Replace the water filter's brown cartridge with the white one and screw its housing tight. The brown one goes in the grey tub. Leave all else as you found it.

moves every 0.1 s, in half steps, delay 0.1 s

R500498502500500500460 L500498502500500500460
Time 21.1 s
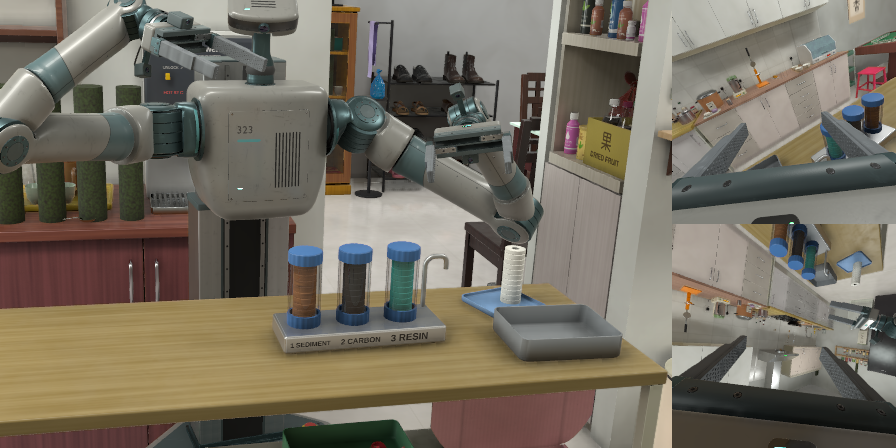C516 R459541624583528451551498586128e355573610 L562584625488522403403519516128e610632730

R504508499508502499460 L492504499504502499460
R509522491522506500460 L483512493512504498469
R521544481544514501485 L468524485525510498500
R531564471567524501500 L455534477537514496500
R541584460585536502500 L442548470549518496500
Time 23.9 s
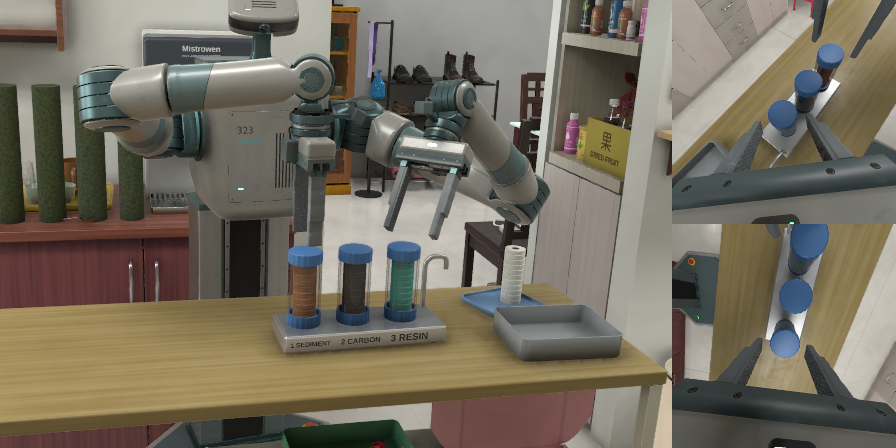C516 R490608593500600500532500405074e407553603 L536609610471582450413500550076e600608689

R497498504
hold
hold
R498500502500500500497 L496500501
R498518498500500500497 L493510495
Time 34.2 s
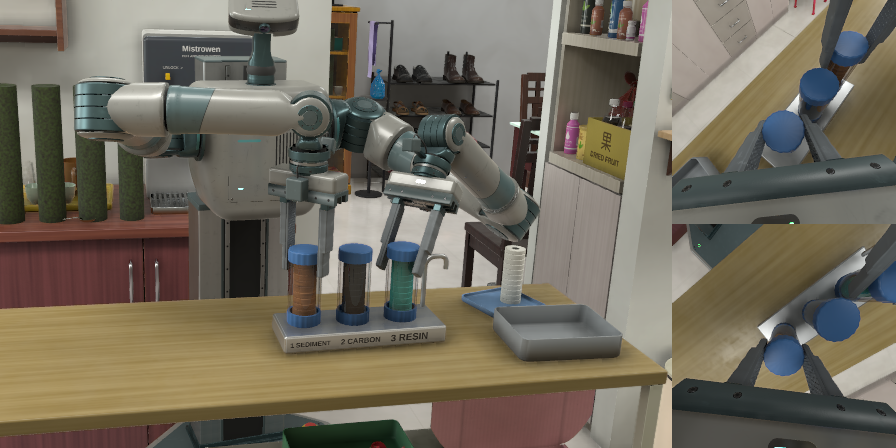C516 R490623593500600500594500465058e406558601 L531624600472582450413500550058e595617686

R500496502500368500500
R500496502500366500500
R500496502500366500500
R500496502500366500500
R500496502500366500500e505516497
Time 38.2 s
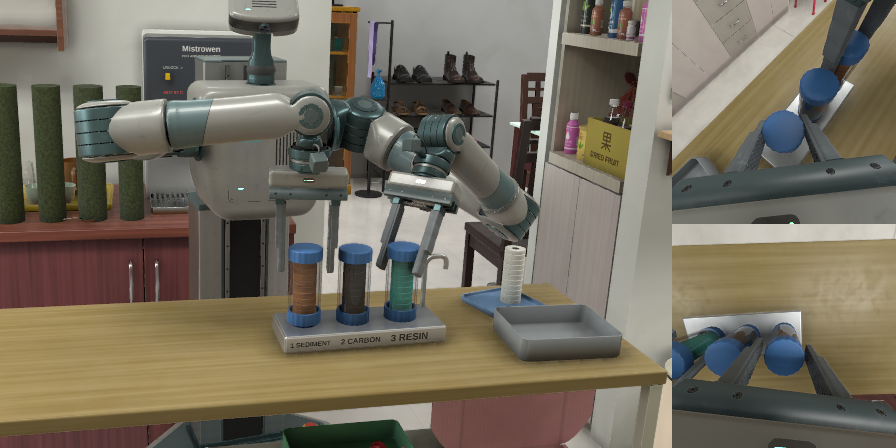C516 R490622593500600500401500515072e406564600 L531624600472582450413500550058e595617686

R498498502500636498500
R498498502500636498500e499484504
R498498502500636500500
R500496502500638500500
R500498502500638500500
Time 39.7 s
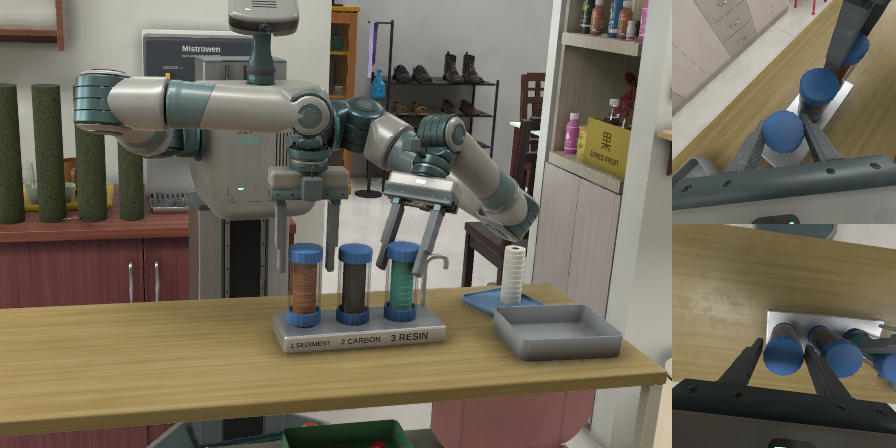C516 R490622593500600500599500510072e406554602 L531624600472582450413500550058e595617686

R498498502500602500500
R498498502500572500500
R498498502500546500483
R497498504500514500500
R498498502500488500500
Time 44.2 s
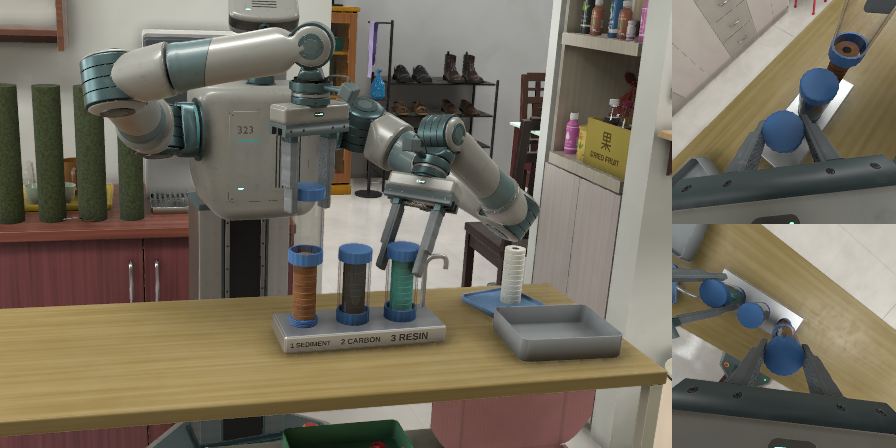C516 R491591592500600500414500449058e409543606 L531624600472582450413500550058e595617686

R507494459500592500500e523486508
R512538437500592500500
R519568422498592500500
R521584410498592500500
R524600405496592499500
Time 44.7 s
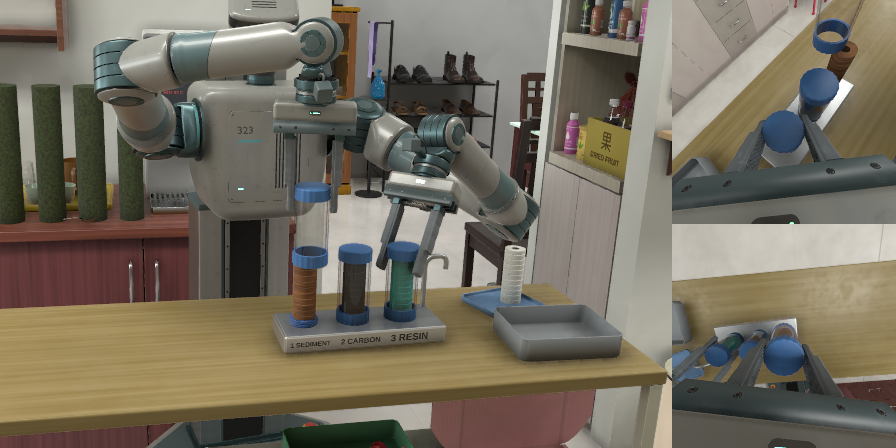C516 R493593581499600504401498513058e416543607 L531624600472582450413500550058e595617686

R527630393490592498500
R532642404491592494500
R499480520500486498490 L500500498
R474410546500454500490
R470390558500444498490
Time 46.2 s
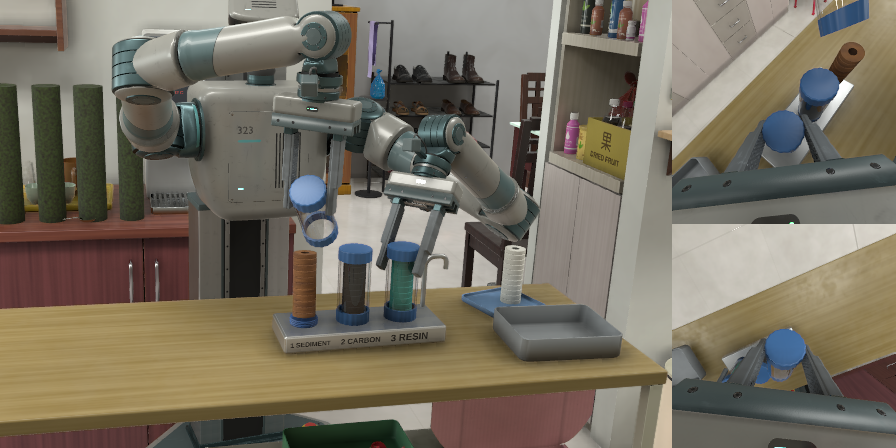C516 R490589571495600499404496528058e418541608 L531624600472582450413500550058e595617686

R403492450474484498500e397490496
R393506446472482499500e381500497
R392516444468480499500e375512498
R393530446468478499500e374524500
R399540449466478499500e374534504
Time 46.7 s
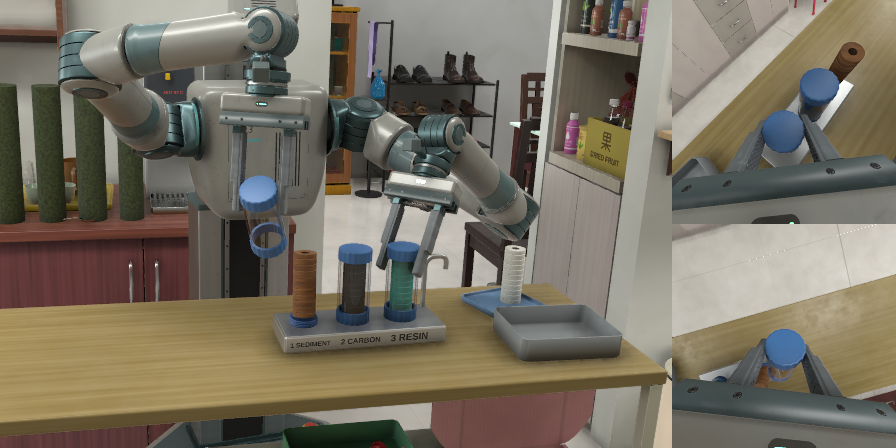C516 R471589561497598479402501517058e398539608 L531624600472582450413500550058e595617686

R402550454466476499500e375542508
R408558457466476498500
R409562459466476498500
R411564459466478499500
R411564461466478499500
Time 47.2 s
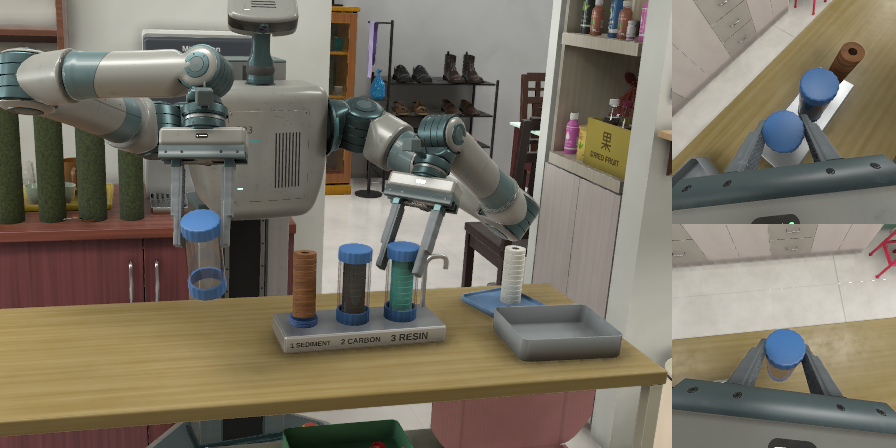C516 R451601551504589455400504499058e371548610 L531624600472582450413500550058e595617686

R411564461465478500500
R415566462466478499500
R419568465468478499500
R433578473472482499500e417566539
R448586481480486501500e438558531
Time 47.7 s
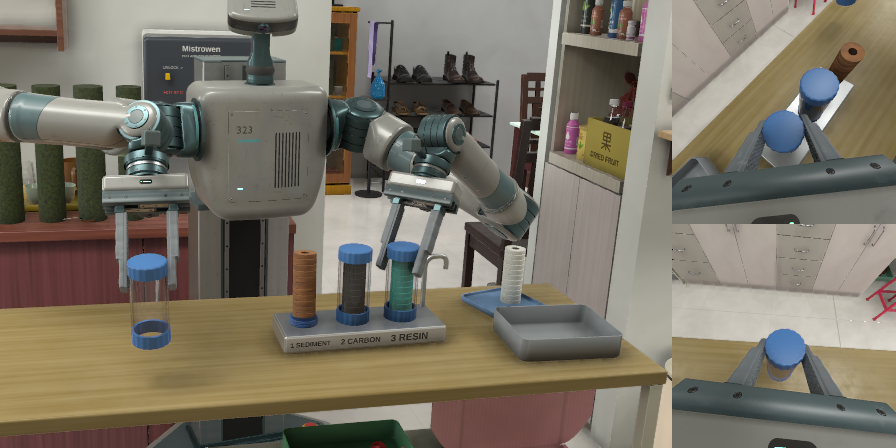C516 R431617541514575435402503481058e343566619 L531624600472582450413500550058e595617686

R471580489488492500500e465544517
R487566496e487534504
R498548500498498500500e498522498
R502534502
R502520502
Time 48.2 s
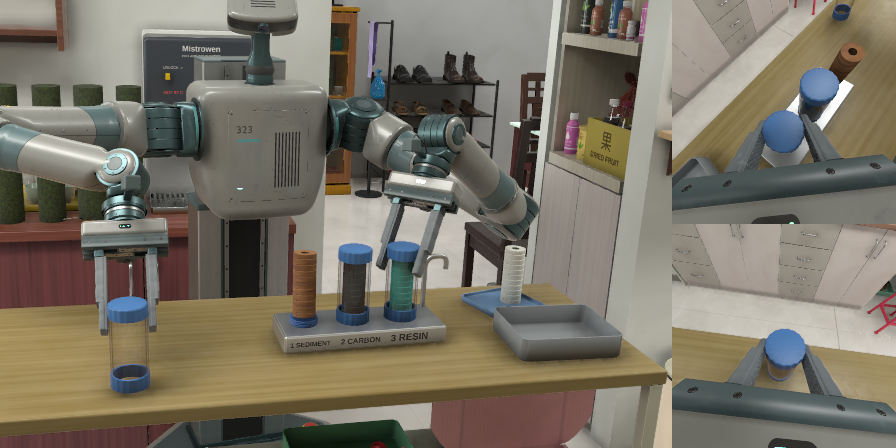C516 R427631540517571432403502477058e339573621 L531624600472582450413500550058e595617686

hold
hold
hold
R500506500500500500523 L500500500500500500518
R502502502 L502498500
R499486506 L505484509
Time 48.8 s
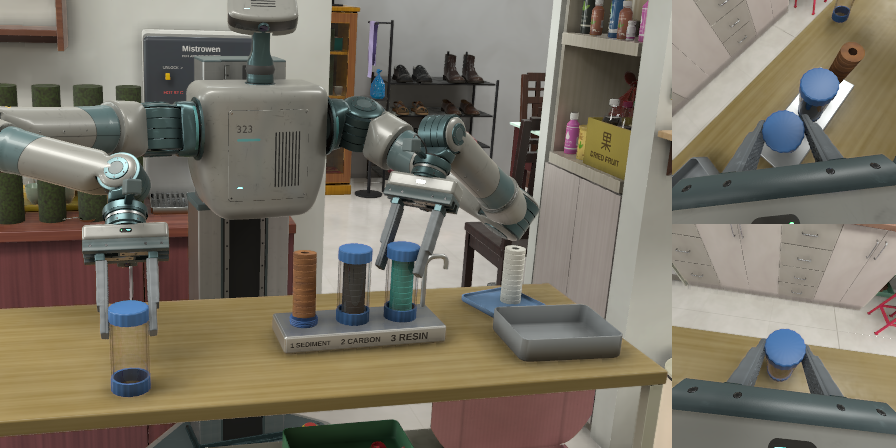C516 R427631540517571431403501477060e339573621 L531624600472582450413500550076e595617686

R499456518 L510464524
R497428532502502498500 L516438541500498500500
R499416542507504497500 L514422549500494500500
R506426548517510493500 L497422544500488500500
R519448548528514488500 L471434532498480500500e498444475
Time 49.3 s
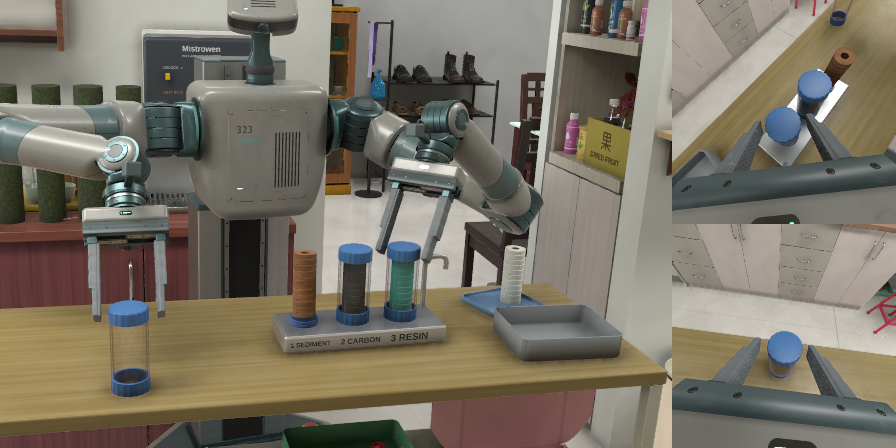C516 R427621544517572432402503478081e337569623 L533614606473582450412500548076e598610687

R533474548539518484500e533464481 L437454516498470500500e485434457
R541494547546522481500e543468474 L413470502498462500500e469420440
R545508546550524480500 L397480496498458502500e451410427
R547516546552526478500 L390486492498456502479e438396421
R550518544552526478500 L389488494498454502500e426384419
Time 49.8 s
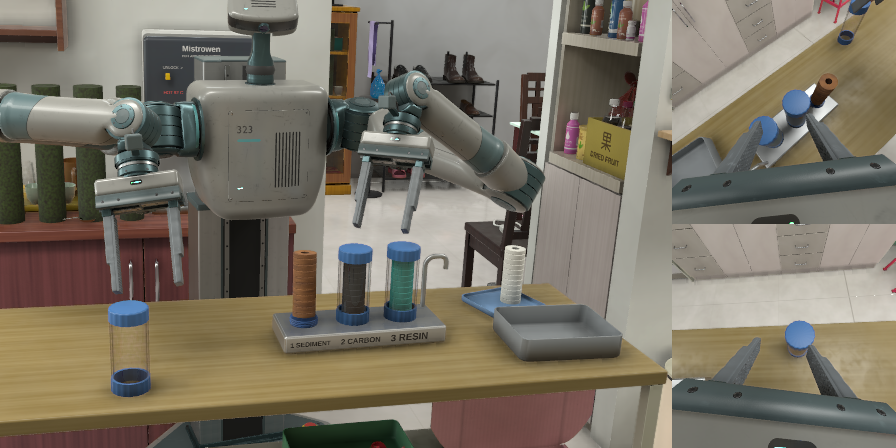C516 R434618554519587453402519496081e344563619 L518606607486581444403501526074e591593674

R551518545552526478500 L390488492498454502500e414380421
R551516545552526478500 L394492493498456502500e399384425
R551516547552526478500 L401500488498458502500e393392434
R551514545552526478500 L421516477498466502500e406406452
R553512545552526478500 L442534468498474502500e427442466
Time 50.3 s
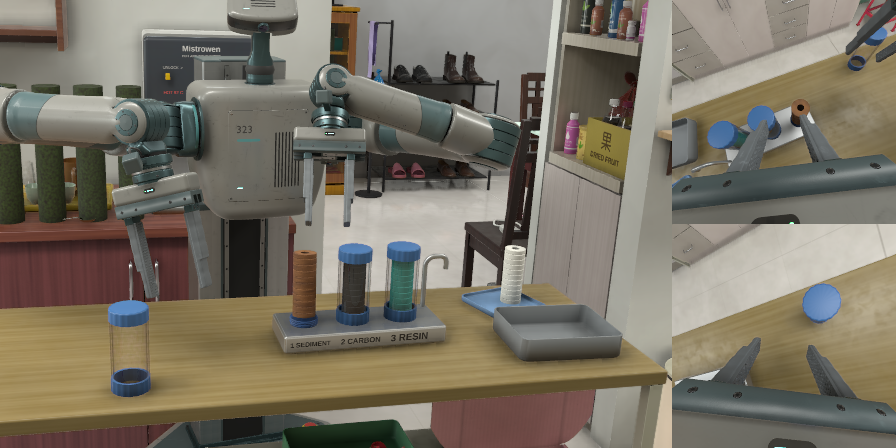C516 R444622563527595485408530525081e352564614 L495605604505580441400501493055e571569659

R554512543552526478500 L469542465500484502500
R556510543552526478500 L489540470
R556510543552526478500 L499526480
R556510543552526478500
R554508543552524478500 L500502500
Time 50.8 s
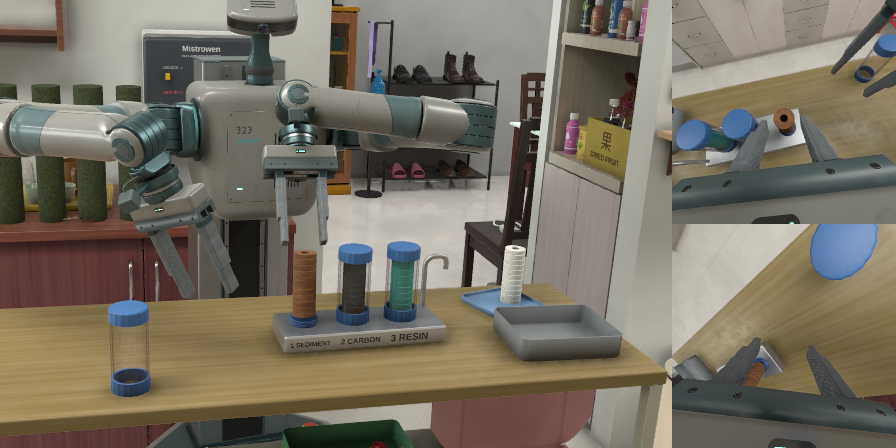C516 R456625571542590514420529553081e357570610 L490613598510580441401500483055e565568656

R554506541552524478500
R554506539552526478500
R554508539552526478500e511544492
R558510542550526478500
R560514540548526477500
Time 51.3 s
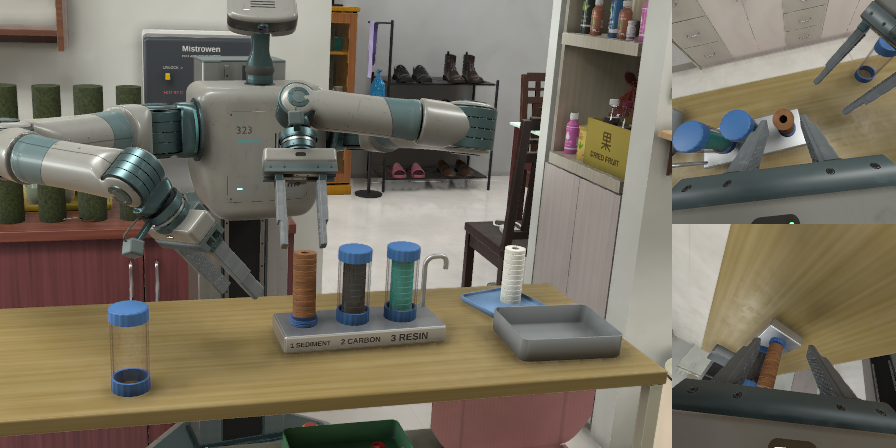C516 R467627579559572536436515575081e360579608 L489613598510580441401500484055e565568656

R566524543544522481500
R568536543535518483500
R561542538524512490500
R548538530
R527524521
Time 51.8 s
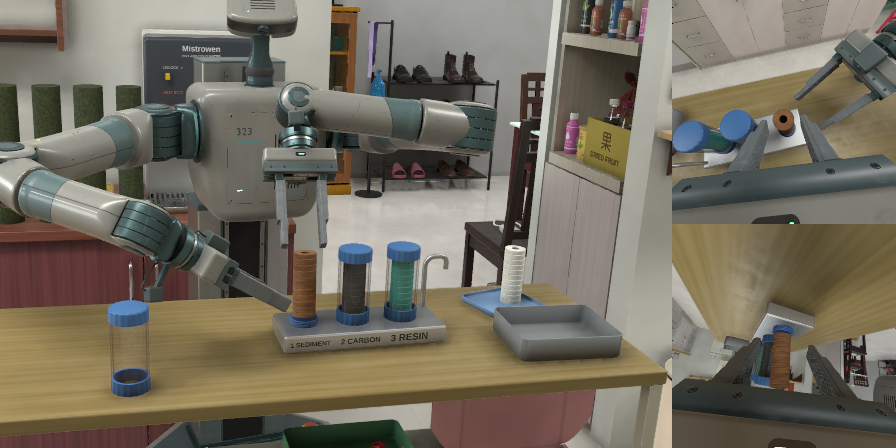C516 R479633587572554544448501585081e361588607 L489613598510580441401500484055e565568656

hold
hold
hold
hold
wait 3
L503498505
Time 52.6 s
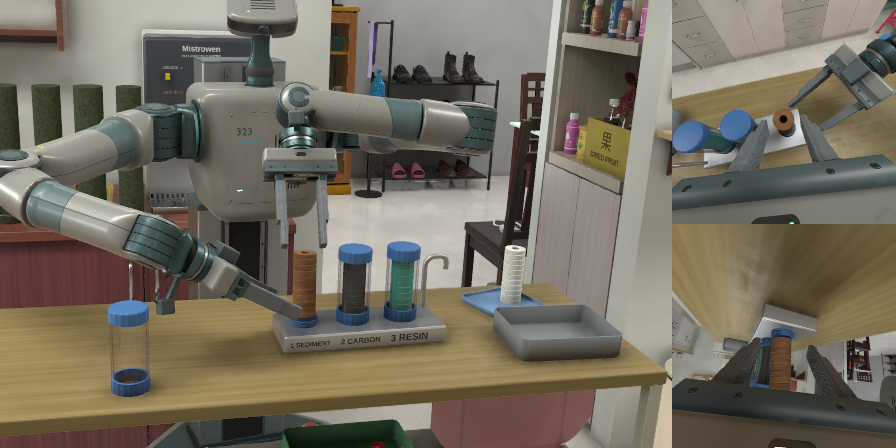C516 R482636589573553544449500586081e363591606 L489613598510580441401500484055e565568656

hold
hold
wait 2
R509506508
R518516513 L500500502
R529528519500502500500 L500512500
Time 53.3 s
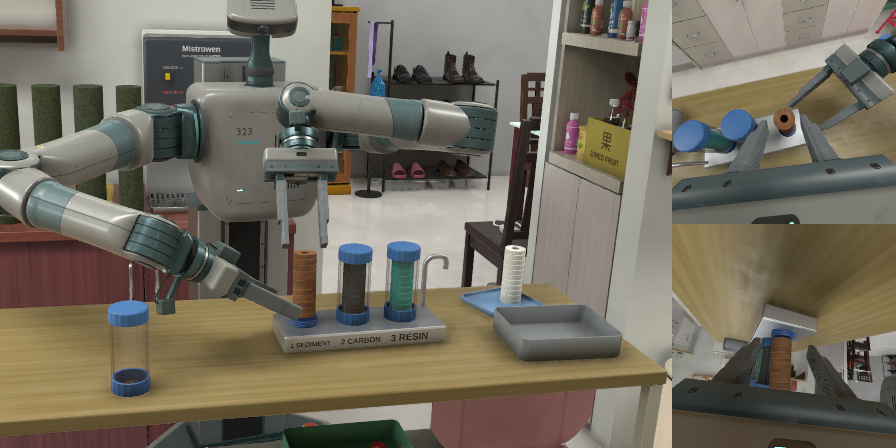C516 R483637590573553544449500586081e363591606 L490613598510580441401500484055e565568656

R533534522 L501526496
R531532519 L502542486
R524526516 L504550474498500500500
R516520511 L505550468
R511518510 L507544471
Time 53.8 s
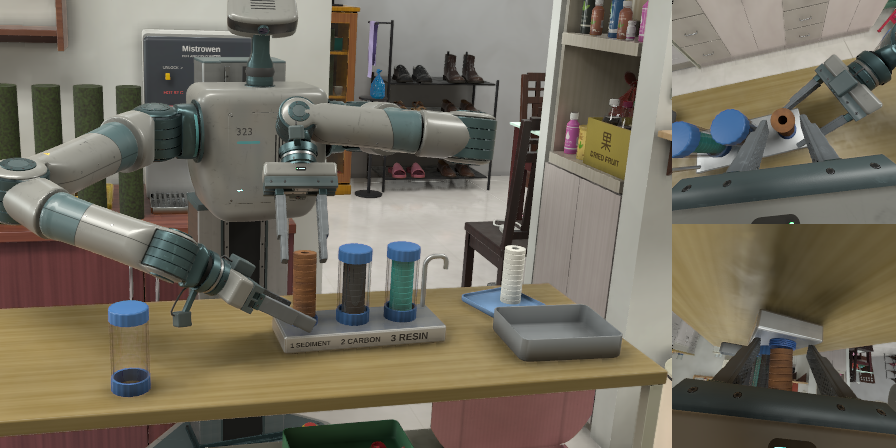C516 R489643593573552543449500586081e366594605 L490621594510580441401500484055e565574655

R507520509 L506534477
R505524507 L505526483
R503526505 L504516488
hold
L502502498
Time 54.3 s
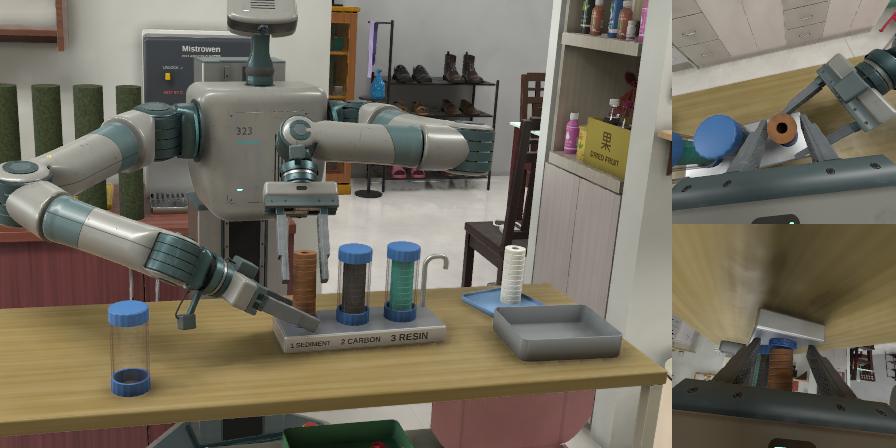C516 R490643593574551544449500586081e367596605 L491627590510580441401500484055e565578655

L502500500500500500460
L502498500500500500460
L502498500500500500460
L502498500500500500490
L502496500500500500490
L502492500500500500490
L502484500
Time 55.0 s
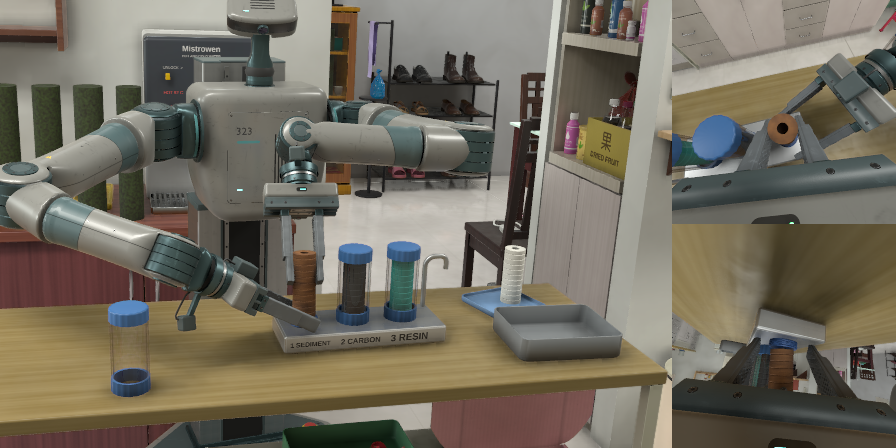C516 R490643593575550544450500586081e367596605 L491627590510580441401500484038e565578655

L502474500
L502466500
L502462502
L502460502
L500462502
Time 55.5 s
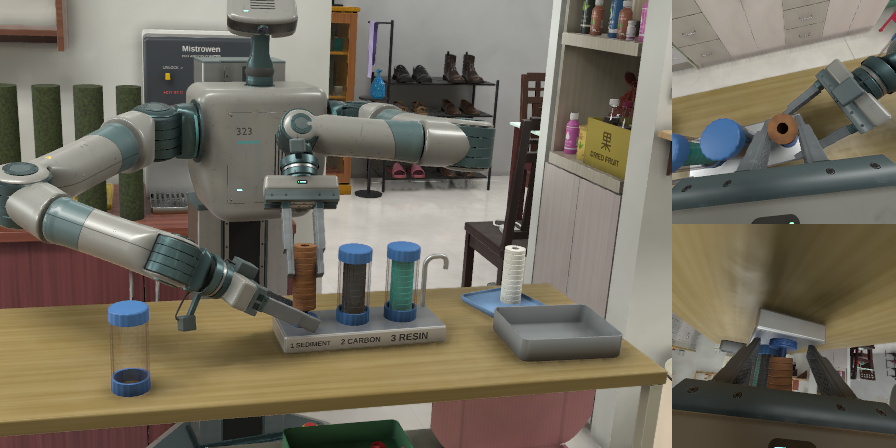C516 R490643593575550544449500586081e367596605 L491623590510580441401500484038e565576655

L500464500
L500466500
L502472500
L502482502
hold
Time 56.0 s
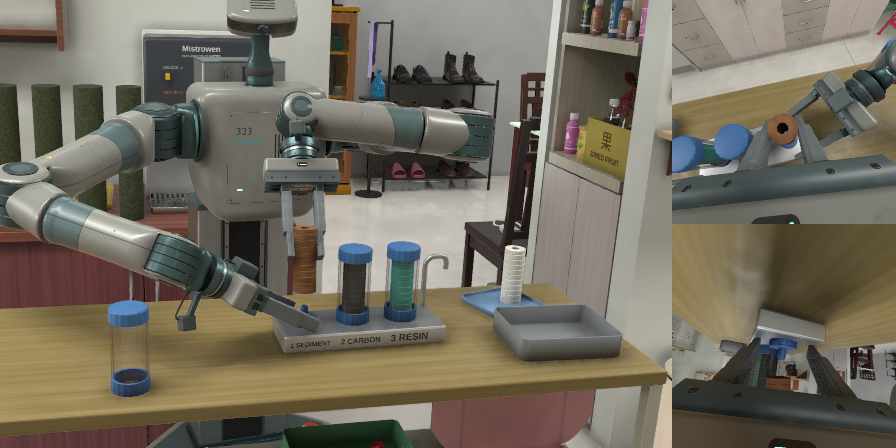C516 R490643593575550544450500586081e367596605 L491615590510580441401500484038e564571655

L502496500
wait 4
L502500498
hold
hold
hold
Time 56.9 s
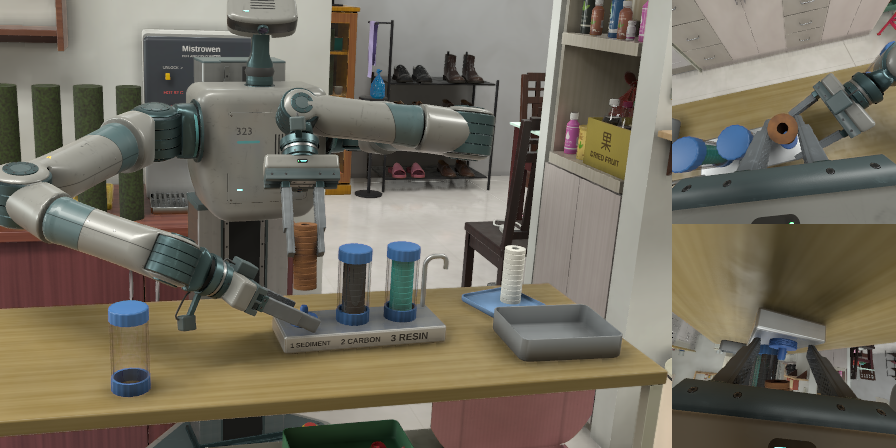C516 R490643593575550544450500586081e367596605 L491614590510580441401500484038e564571655

hold
L511498482
L524498461
L549500437500498500500e517502509
R499524504 L575500427
R496510501 L603498438500496500500
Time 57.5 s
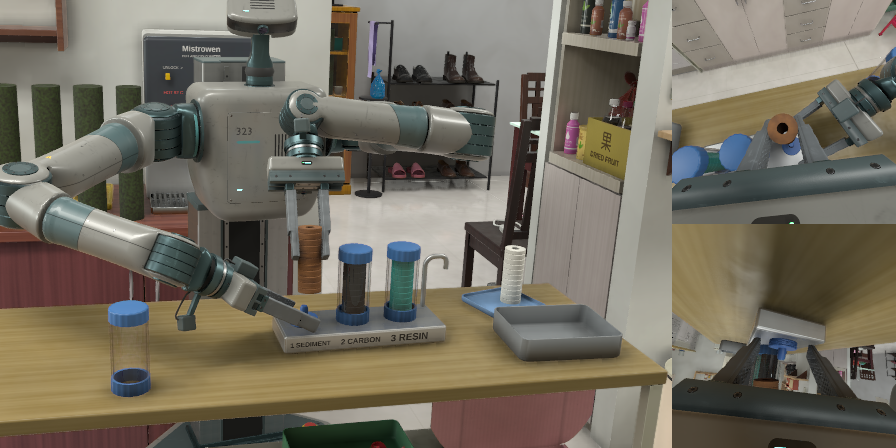C516 R490643593575550544450500586081e367596605 L494614585510580441401500484038e565571656

R490494498 L626498462498496500500
R481476493 L637498492498494500500
R472458487497500506500e488466502 L641496515498494500500
R454434474494500509500e483450503 L639494529500494500500
R434426459492500515500e479436505 L638494535500494500500
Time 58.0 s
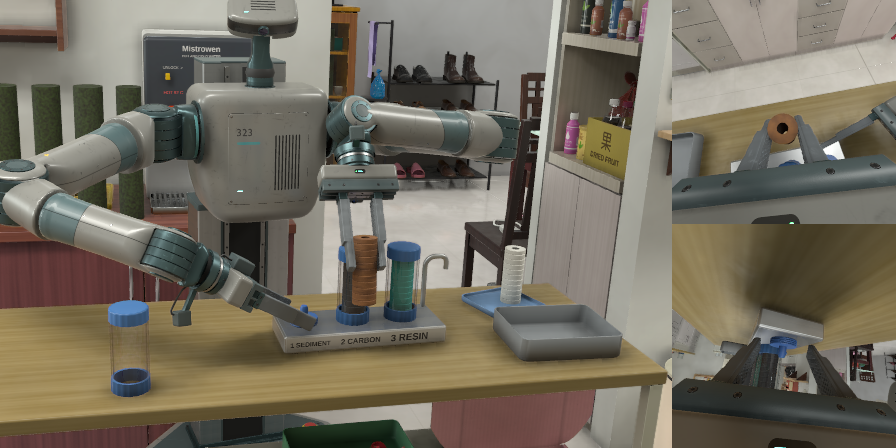C516 R487640591573553543449500586081e364591606 L522615577512580441402500480038e584573668

R416430442486500524500e483430505 L638498535500494500500
R408442432481500531491e493424503 L639500533500494500500
R407452426477500539500e504420503 L641498533500494500500
R409464426475500543500e514422500 L640500535502494500500
R411466427475500543500 L641498533500494500500
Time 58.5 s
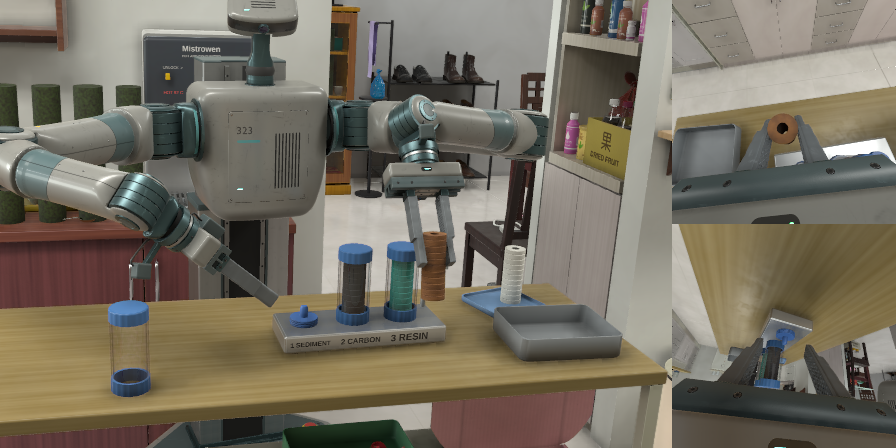C516 R469627578561570536450500586072e361575607 L551614584514580442403500476038e601576685

R411466427475500543500 L641496533500494500500
R407466426475498544500 L639498533500494500500
R407466426475498544500 L639498533500494500500e546506580
R407466424475498544500 L639498533500494498500
R407464424475500545500 L635498532500494498500
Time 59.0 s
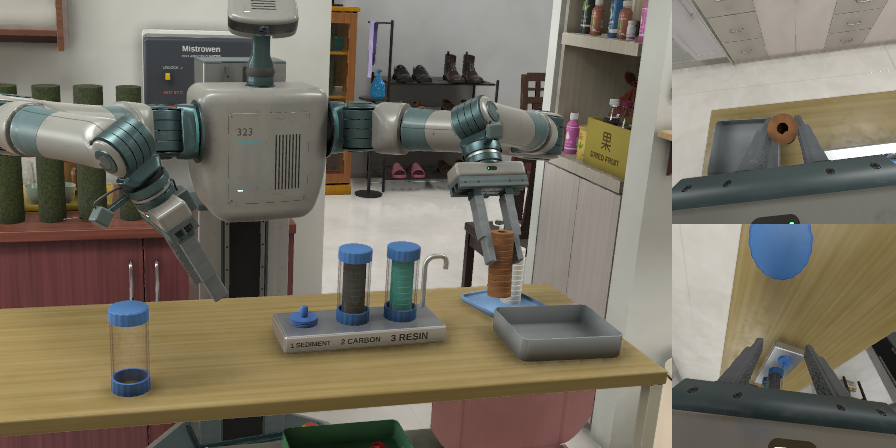C516 R450620562536591522449500586072e365563608 L580614590516580443404500472038e611577703

R407462424475500545500e541446499 L621502530
R411464427475500543500e538448500 L599510524500496500500
R419472436477500539500 L566524517
R432484446481500531500 L537532510
R451506464486500522500 L515528507
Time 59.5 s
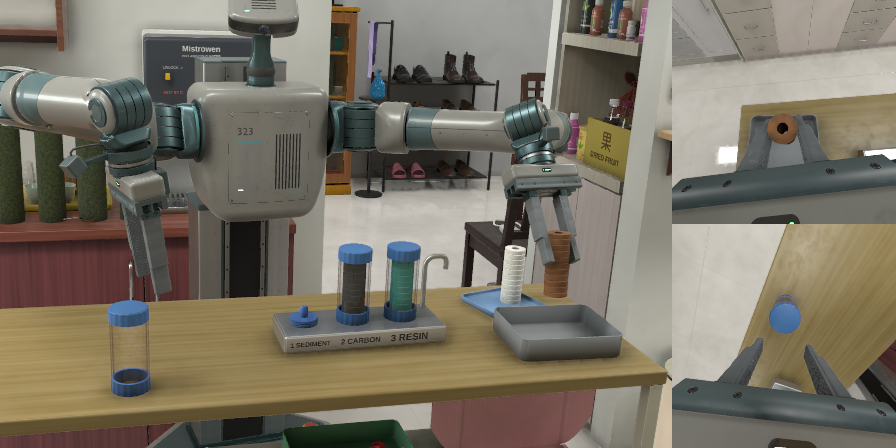C516 R432613547508599505450500586072e371553608 L602617595518580443405500470038e616580713

R471522477492500513500
R485524492495498507500
hold
hold
hold
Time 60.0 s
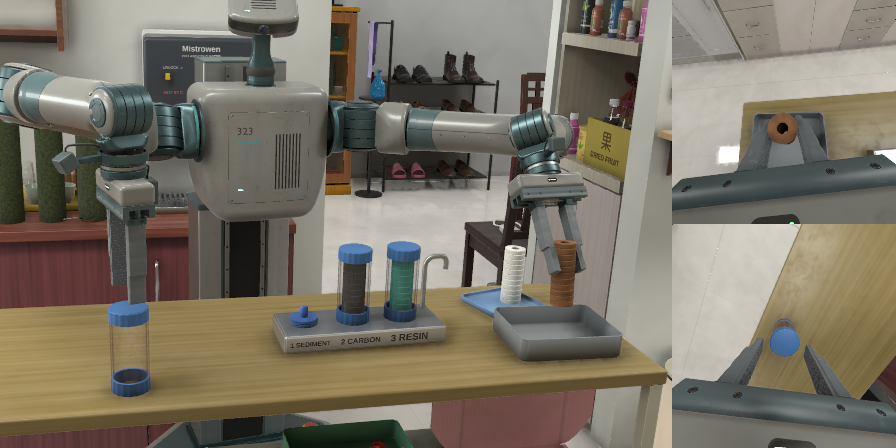C516 R427616543500600500449500586072e371554608 L603620595518580443405500469038e616581714

hold
hold
hold
L496496501
hold
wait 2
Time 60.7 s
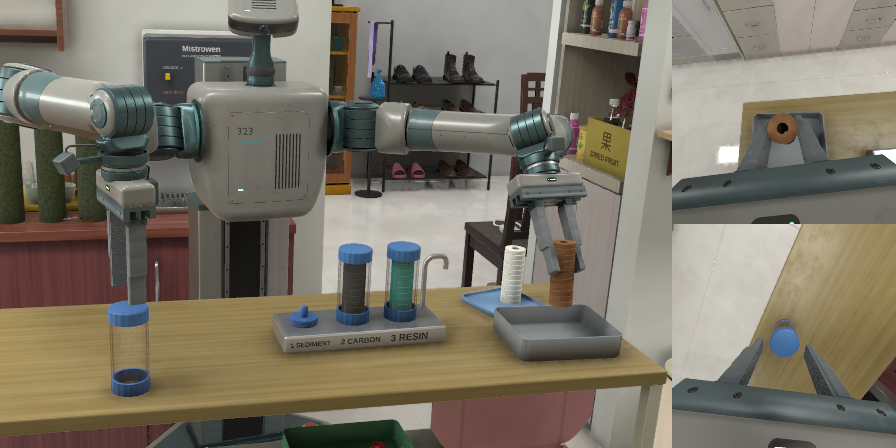C516 R427616543500600500449500586072e371554608 L603619595518580443405500469038e616581713

hold
R500518502 L500514502
R499540504500502500500 L500534502
R499564504 L500560502
R499572504 L500574502
R499564504 L497574504
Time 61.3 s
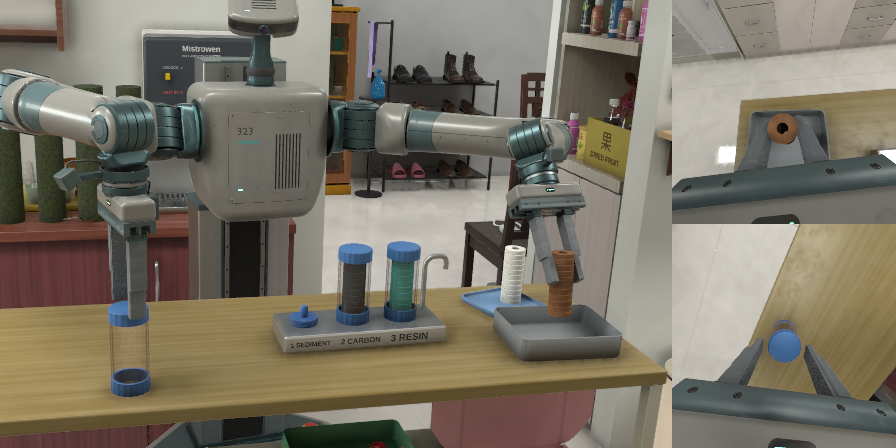C516 R427625543500600500450500586072e370558607 L603628595518580444405500469038e616585714

R499548504 L499564504
R499528504 L499546504
L500532502
hold
L500506502
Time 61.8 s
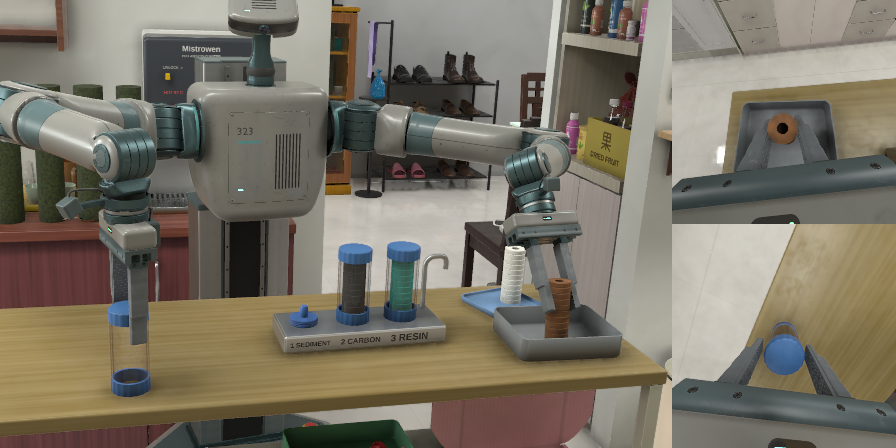C516 R427632543500600500450500586072e369561607 L603638595518580443405500469038e617589715

hold
R498498502500500500460 L498502502500500500524
R500498502500500500460
R500498502500500500460
R500498502500500500490
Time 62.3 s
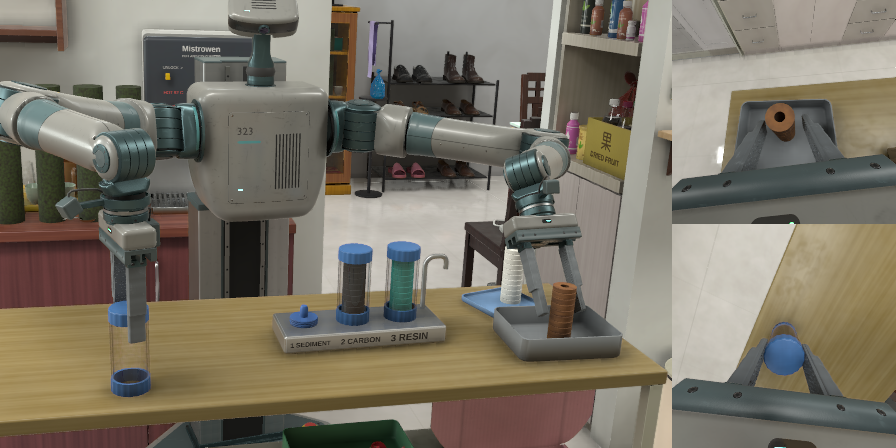C516 R427632543500600500450500586058e369561607 L603638595519580443405500469062e617590715

R500498502500500500490
R500498502500500500490
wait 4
R500478502500486500500 L496482513
R499454504500468500500 L492462527
R505420507500434500500e513468506 L486434550
R512396516500406500500e519456507 L481418570e513462543
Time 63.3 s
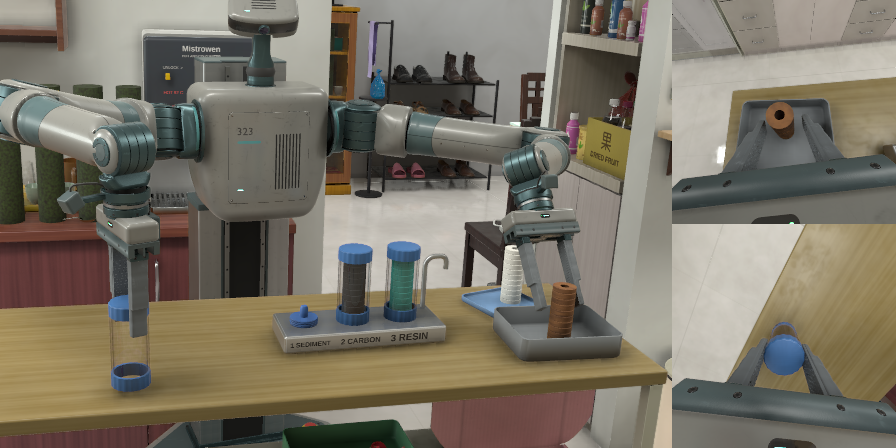C516 R427628543500600501441500581058e369560607 L602635598519580443405500469062e617589716

R529388533500386500500 L475416591e517460559
R547390550500378500500 L474428607502500502500e515464567
R564404565500374500500 L472450623504498503500e517476582
R575416573500374500500 L475468632506498503500
R582424580500374500500 L474482638508498503500
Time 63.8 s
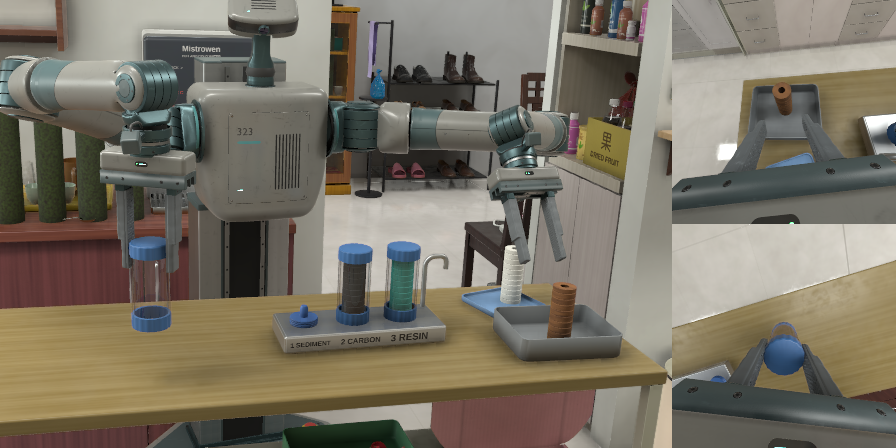C516 R435607552500600500401500510058e372551609 L597621618519581444405500469062e621582729

R582428582500378500500 L474488638508498503500
R580430580500400500500 L472490637508498503500
R573434575502430500500 L474490634508498503500
R559446560502462500500 L477494616508498501500
R543460546e534474503 L483502590
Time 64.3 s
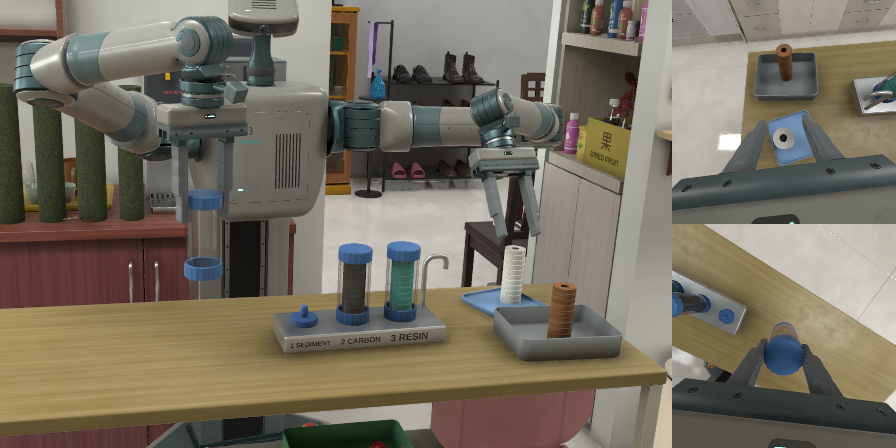C516 R452592568500600500419499441058e379544609 L592618646518583447405500467062e623581750

R524476526 L489516553
L496526522504500501500
R501496504500500498500 L499524504
hold
hold
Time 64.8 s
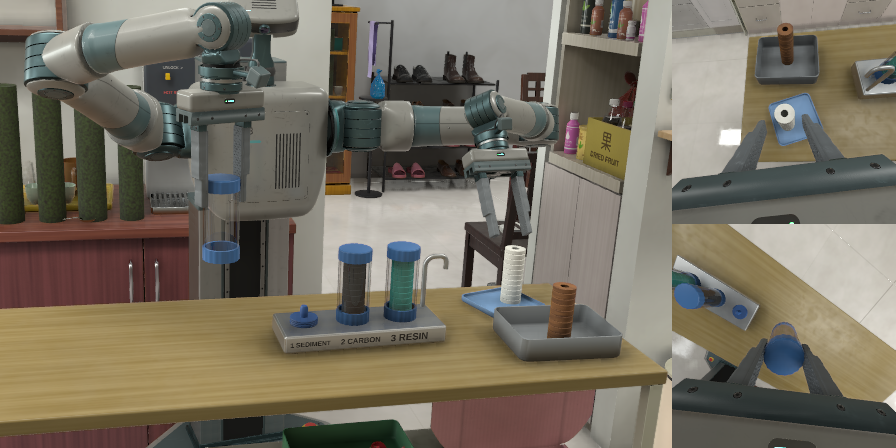C516 R457588572500600500422500438058e383541610 L591622654518584450406500467062e622582759

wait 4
R496498499
hold
hold
R496498501
hold
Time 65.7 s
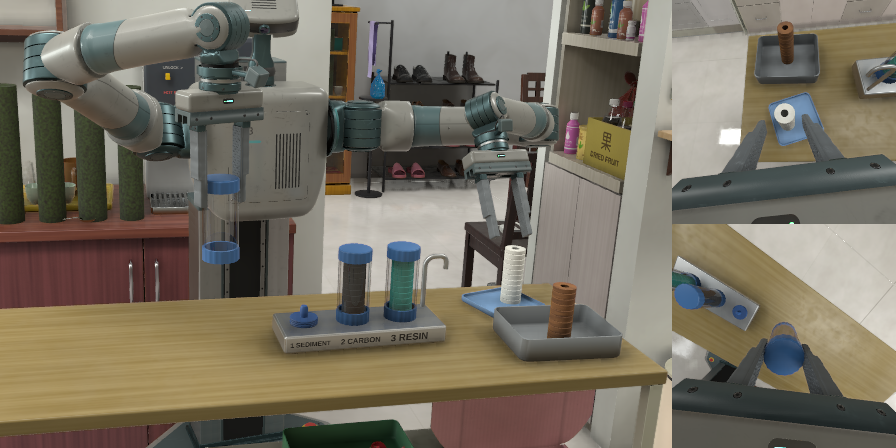C516 R457588572500600500422500438058e383541610 L591622654518585450406500467062e622582759

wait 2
L497510491
L499526482
L503546470
L506556464e500514476
L508560465e504514476
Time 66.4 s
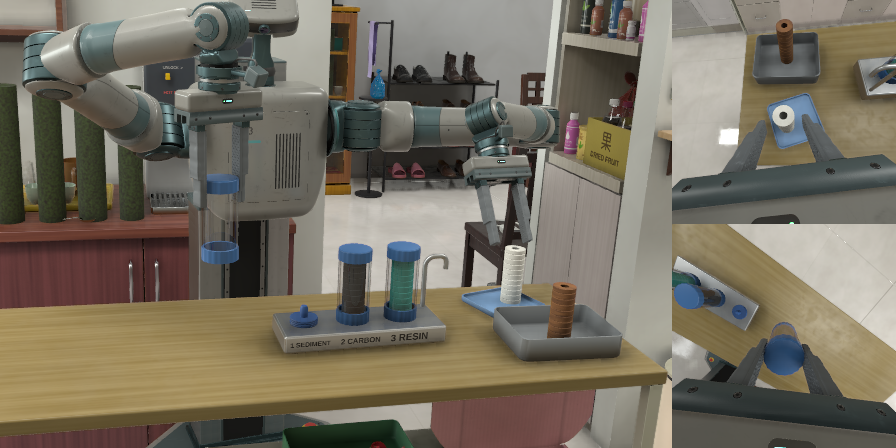C516 R456588572500600500422500438058e383541610 L591626652518585450406500467062e622583757

L509554467
L508542475
L505532483
L502516490
L499506496
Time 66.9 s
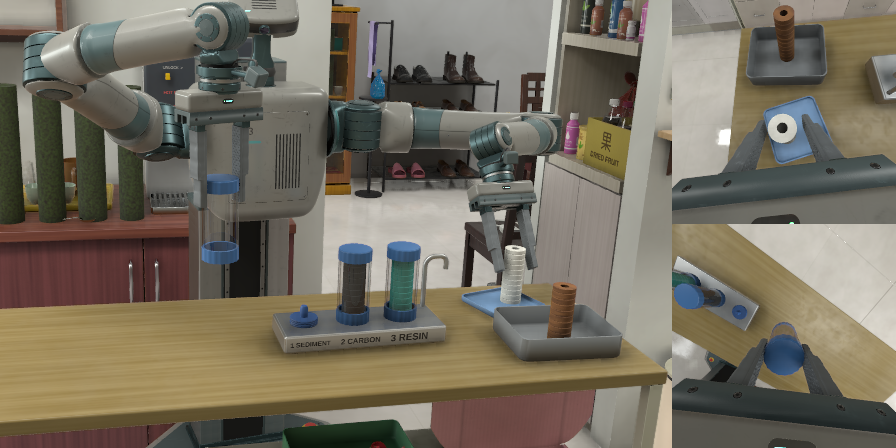C516 R457588572500600500422500438058e383541610 L593637645518585450406500467062e623586752

hold
L498498502500500502460
L498498502500500502460
L500498502500500500460
L498498502500500500490
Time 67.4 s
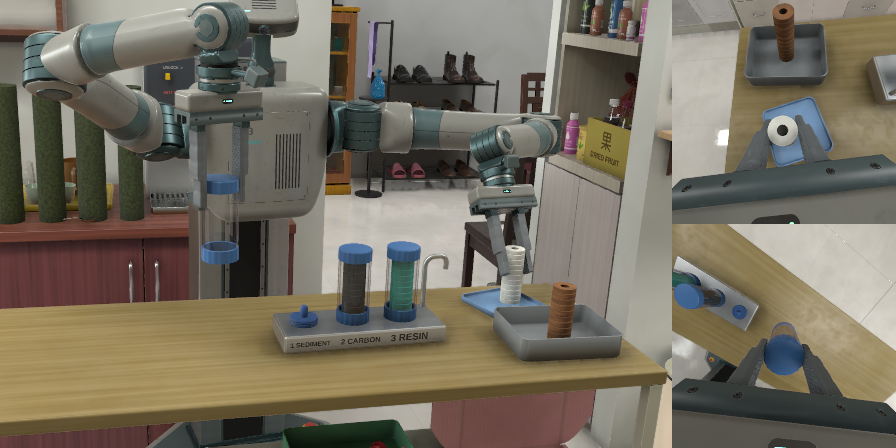C516 R457588572500600500422500438058e383541610 L593638644517585450406500467039e623586752

L498494502500500500490
L498478502500500500490
L496456499
L483432495
L461418490500502500500
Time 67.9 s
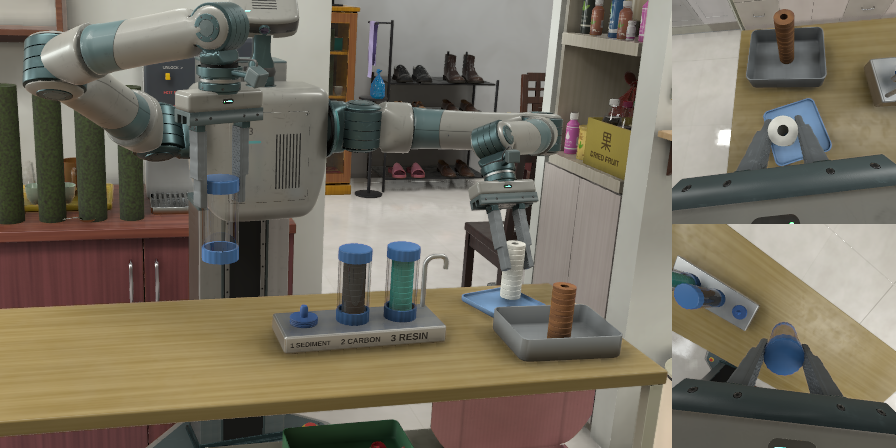C516 R457588572500600500422500438058e383541610 L593634644517585450406500467039e623585752

L430424481500504498500e498472427
L403440472e495468404
L384460465500506500500
L373472461500506500500
L369478460500506500500
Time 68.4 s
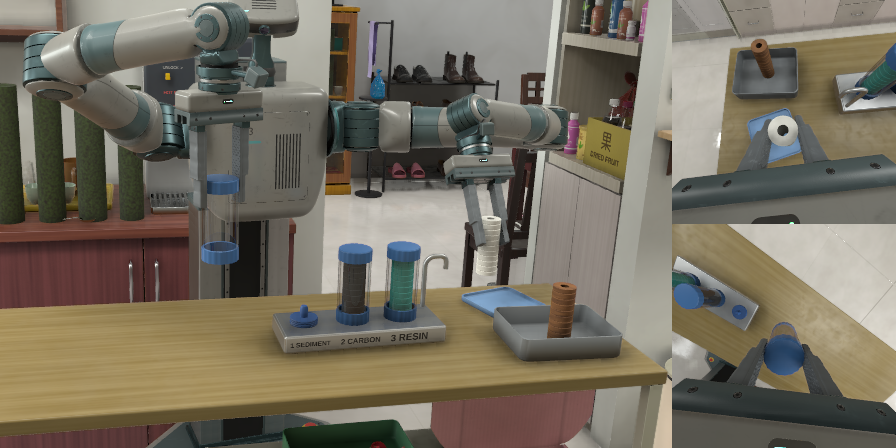C516 R457588572500600500422500438058e383541610 L577621639516585449405500469039e622580738

L368478462500506500500e462472360
L368478462500506500500e454470361
L368480462500506500500e444470361
L368480462500506500500e433472362
L368480462500506502500e426474368
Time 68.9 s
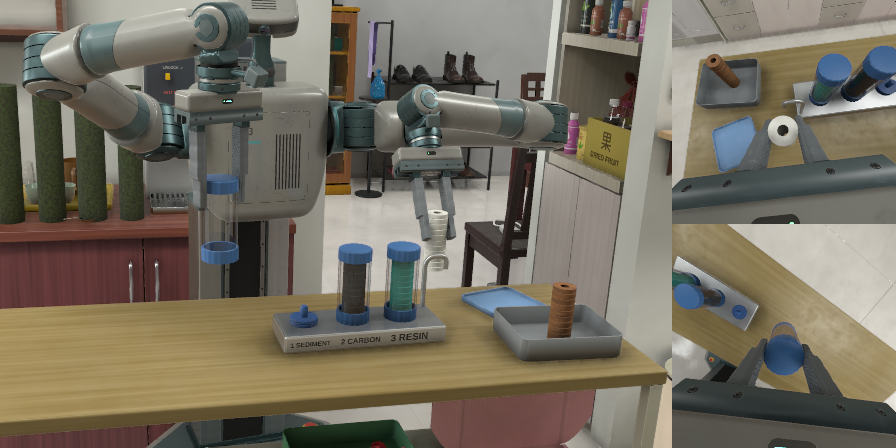C516 R456588572500600500422500438058e383541610 L549617630514585449404500473039e614574709

L369480460500508502500e419474375
L369480460e412474380
L371480457498508500500e405472387
L374480451498506500500
L380480440498506500500
